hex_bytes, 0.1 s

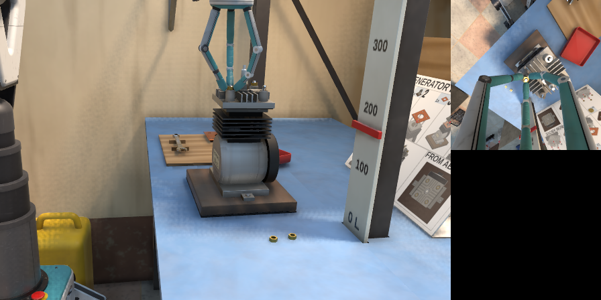R 15 110 825, 4 100 6, 86 -6 51, 15, tips 0 -13 199, 12 7 199, -12 7 199. Camera 1121, 1 29 96, 100 -5 0

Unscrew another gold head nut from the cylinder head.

8018007F77FE7FE86CE96800800800800800800800800800
